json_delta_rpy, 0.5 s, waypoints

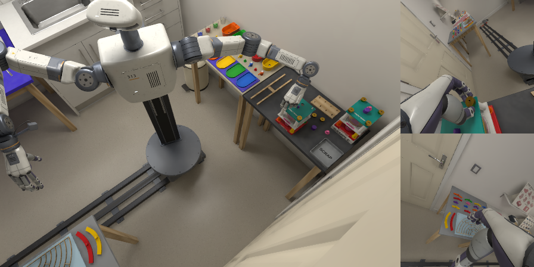R 391 -487 404, 0 0 -100, 100 0 0, 96, tips 15 -12 123, 21 106 124, 4 106 125, -13 107 122, -28 104 102. L 300 657 165, 0 -1 -100, -54 84 -1, 17, tips 15 -30 124, 24 -63 126, 6 -60 125, -10 -42 57, -22 -41 51. Base. Camera 891 60 1276, -46 9 -88, 30 95 -6

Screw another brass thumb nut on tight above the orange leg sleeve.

{"right": {"position": {"x": -0.7, "y": -0.1, "z": 0.2}}, "left": {"position": {"x": -1.3, "y": 1.0, "z": 0.0}, "rotation": {"roll": 0.3, "pitch": 0.2, "yaw": 26.6}, "grip": 0.36, "thumb": {"thumb_x": -0.4, "thumb_y": 8.1, "thumb_z": 0.3}, "index": {"index_x": -0.9, "index_y": -9.2, "index_z": -0.6}, "middle": {"middle_x": 0.0, "middle_y": -9.9, "middle_z": 0.5}, "ring": {"ring_x": 0.0, "ring_y": 1.0, "ring_z": 4.0}, "little": {"little_x": 0.0, "little_y": 1.0, "little_z": 4.0}}}
